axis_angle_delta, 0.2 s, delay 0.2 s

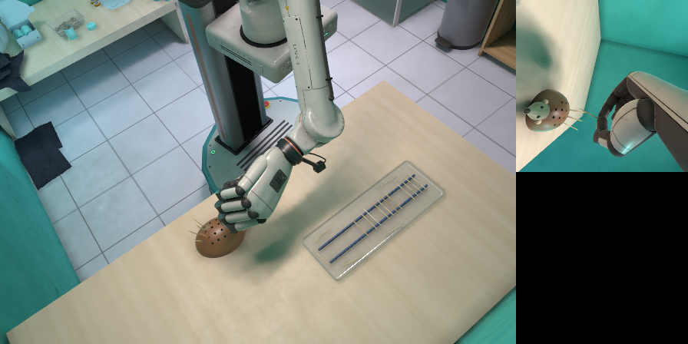R 386 -526 135, -68 -59 -44, 61 -79 10, 0, tips 24 58 154, 27 74 156, 9 62 100, -14 58 89, -30 56 81. Base. Camera 821 -728 954, -44 34 -83, 73 68 -11

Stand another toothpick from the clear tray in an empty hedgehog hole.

position: -3.4 -3.0 -1.7; rotation: -0.39 0.80 0.45 13.4; gripper: 0.1; thumb: 0.0 0.3 -0.2; index: 0.0 -0.2 -0.1; middle: 0.0 0.0 0.0; ring: 0.0 0.0 0.0; little: 0.1 0.0 0.0
base: 0.0 0.0 0.0
